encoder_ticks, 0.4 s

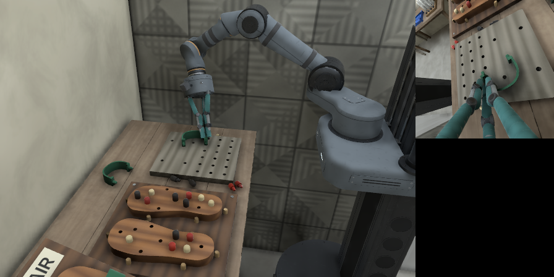R joints 57 -47 51 76 3 92 15, 517 -46 38, -25 54 -80, 91 42 0, 9. Torso joints 695. Camera 340 926 648, 15 -83 -54, -98 -17 0
2696,1508,2634,2914,2081,3097,2218,9,695

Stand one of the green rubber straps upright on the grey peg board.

2636,1421,2526,2922,1938,3066,2508,0,693
